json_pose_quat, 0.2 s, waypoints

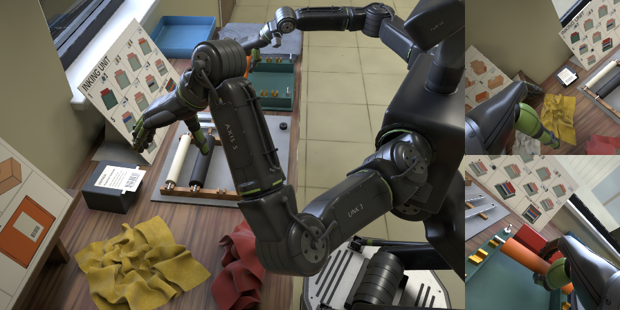R 649 -202 83, 18 3 -98, 89 41 17, 28, tips 15 25 124, 24 68 125, 6 68 125, -10 43 56, -22 42 51. L 400 447 329, 1 0 -100, -97 -25 -1, 96, tips 15 12 123, 21 -106 124, 4 -106 125, -13 -107 122, -28 -104 102. Base. Camera -21 868 829, 42 -61 -67, -84 -53 -5
{"right": {"position": [0.649, -0.202, 0.083], "rotation": [0.066, 0.539, 0.838, 0.061], "gripper": 0.028, "thumb": [0.015, 0.025, 0.124], "index": [0.024, 0.068, 0.125], "middle": [0.006, 0.068, 0.125], "ring": [-0.010, 0.043, 0.056], "little": [-0.022, 0.042, 0.051]}, "left": {"position": [0.400, 0.447, 0.329], "rotation": [0.003, -0.791, 0.612, -0.002], "gripper": 0.096, "thumb": [0.015, 0.012, 0.123], "index": [0.021, -0.106, 0.124], "middle": [0.004, -0.106, 0.125], "ring": [-0.013, -0.107, 0.122], "little": [-0.028, -0.104, 0.102]}, "base": [0.000, 0.000, 0.000]}

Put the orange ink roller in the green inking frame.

{"right": {"position": [0.649, -0.201, 0.076], "rotation": [0.070, 0.542, 0.835, 0.061], "gripper": 0.014, "thumb": [0.017, 0.044, 0.119], "index": [0.023, 0.058, 0.123], "middle": [0.006, 0.060, 0.122], "ring": [-0.010, 0.042, 0.056]}}
